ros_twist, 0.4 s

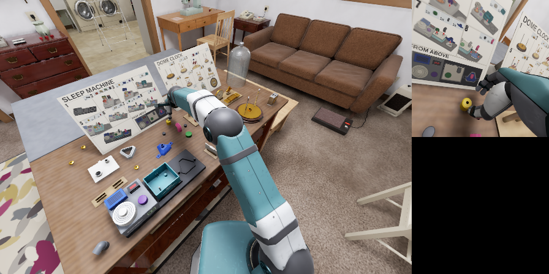R 652 465 64, -7 19 -98, 93 36 0, 39, tips 15 20 124, 24 73 125, 6 74 125. Base. Head 7 50. Camera 17 182 653, 64 8 -76, 12 -99 0

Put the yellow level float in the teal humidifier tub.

twist: {linear: {x: -0.014, y: 0.020, z: -0.043}, angular: {x: 0.00, y: 0.00, z: 0.03}}
gripper: {position: 0.039}
thumb: {thumb_x: 0.000, thumb_y: 0.000, thumb_z: 0.000}
index: {index_x: 0.000, index_y: 0.000, index_z: 0.000}
middle: {middle_x: 0.000, middle_y: 0.000, middle_z: 0.000}
cmd_vel: {linear: {x: 0.000, y: 0.000}, angular: {z: 0.000}}
head: {pan: 0.00, tilt: 0.00}
